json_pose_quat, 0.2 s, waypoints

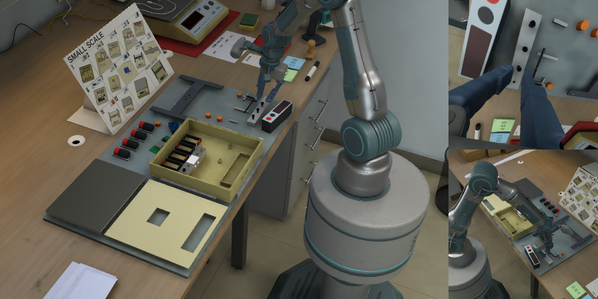R 458 -252 71, 15 0 -99, 99 2 15, 20. Base. Camera -149 1273 1259, 33 -67 -66, -89 -45 1
{"arm": {"position": [0.458, -0.252, 0.071], "rotation": [0.053, 0.698, 0.712, 0.055], "gripper": 0.020}, "base": [0.000, 0.000, 0.000]}

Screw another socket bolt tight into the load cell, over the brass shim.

{"arm": {"position": [0.459, -0.253, 0.053]}}
